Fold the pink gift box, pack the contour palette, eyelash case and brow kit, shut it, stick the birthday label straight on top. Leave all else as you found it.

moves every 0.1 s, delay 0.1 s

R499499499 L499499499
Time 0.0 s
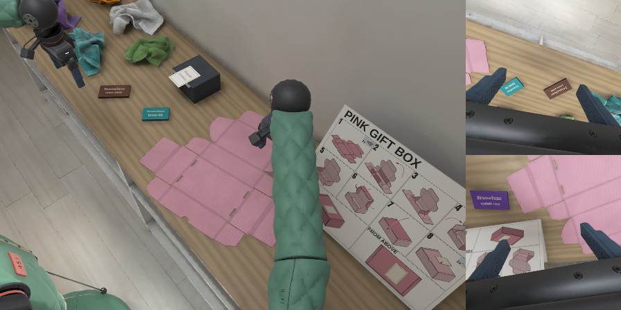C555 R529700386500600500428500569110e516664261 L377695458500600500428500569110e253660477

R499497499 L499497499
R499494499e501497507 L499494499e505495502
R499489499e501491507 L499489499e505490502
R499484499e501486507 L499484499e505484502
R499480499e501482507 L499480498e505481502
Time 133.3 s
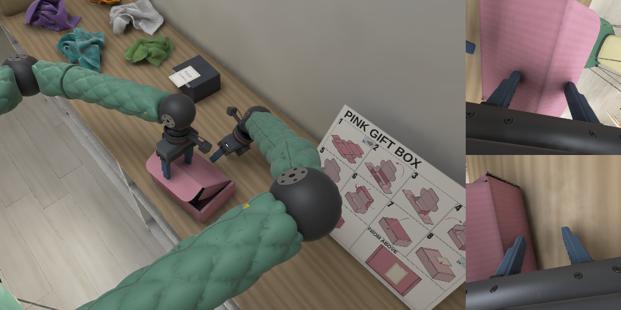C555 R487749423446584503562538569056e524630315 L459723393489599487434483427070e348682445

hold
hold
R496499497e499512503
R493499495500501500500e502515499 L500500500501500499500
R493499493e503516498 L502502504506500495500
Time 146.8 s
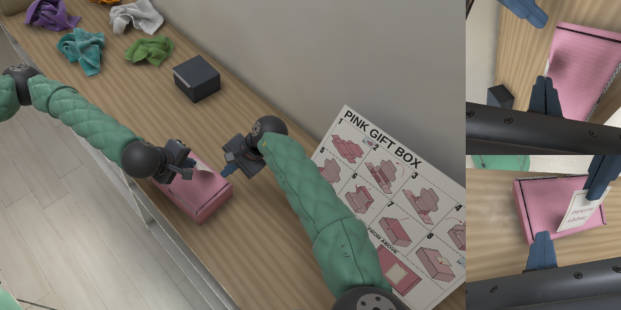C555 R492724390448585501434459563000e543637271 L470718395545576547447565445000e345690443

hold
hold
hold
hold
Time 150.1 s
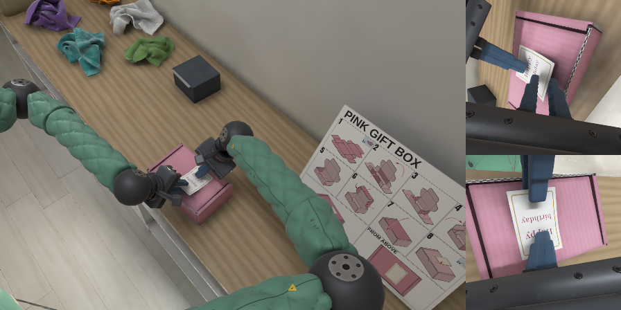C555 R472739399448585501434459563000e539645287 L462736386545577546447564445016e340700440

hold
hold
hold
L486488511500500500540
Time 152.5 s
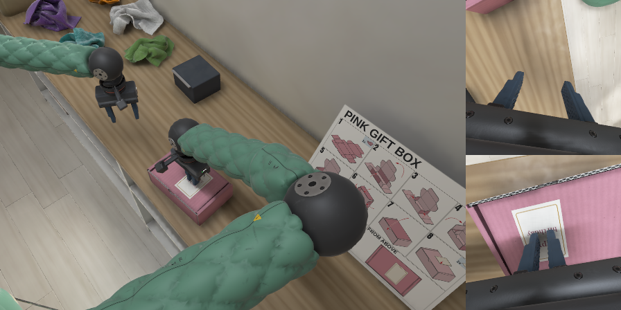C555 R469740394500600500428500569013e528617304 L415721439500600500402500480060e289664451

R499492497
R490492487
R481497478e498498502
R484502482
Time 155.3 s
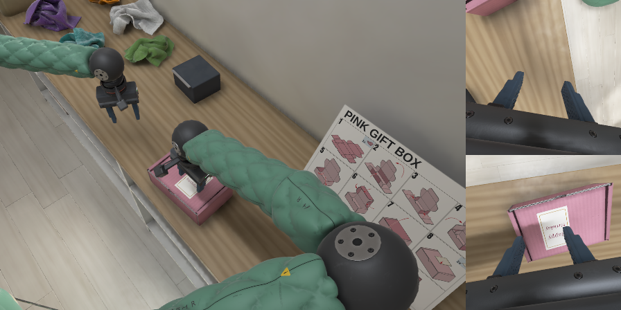C555 R471720381489599511429485568060e536610281 L416721439500600500402500480060e290664451

R532486473506500506500e513512445
R524489479504500505500
R514493488
R505496495501500501500
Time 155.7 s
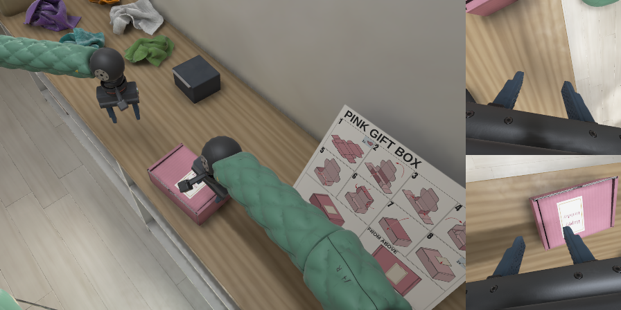C555 R483716371481597517430474567060e542613257 L416721439500600500402500480060e290664451

hold
R499499499
hold
hold
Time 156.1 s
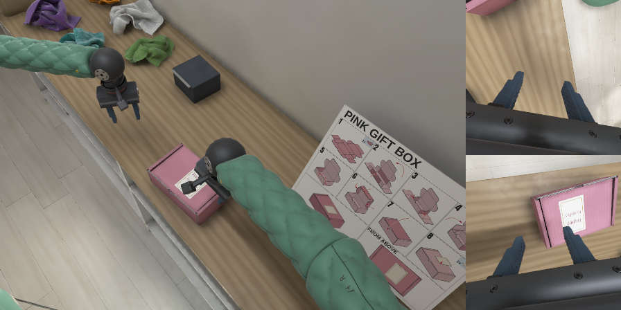C555 R484715371481596518430474567060e542614253 L416722439500600499402500480060e290664451

hold
hold
hold
hold
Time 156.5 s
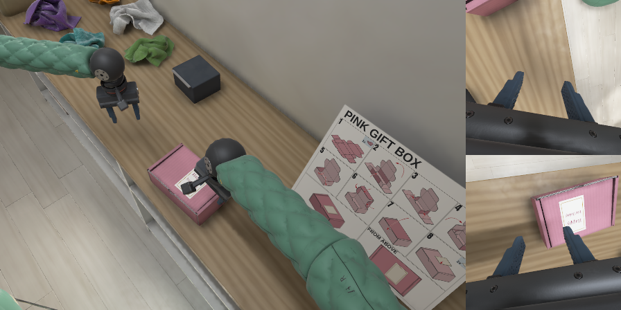C555 R484715371481596518430474567060e542614253 L416721439500600500402500480060e290664451

hold
hold
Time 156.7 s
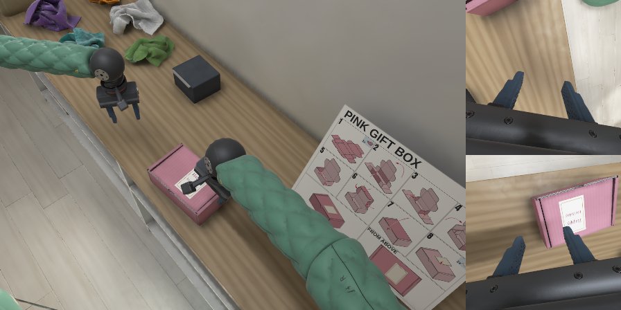C555 R484715371481596518430474567060e542614253 L416721439500600500402500480060e290664451

R499498499
done
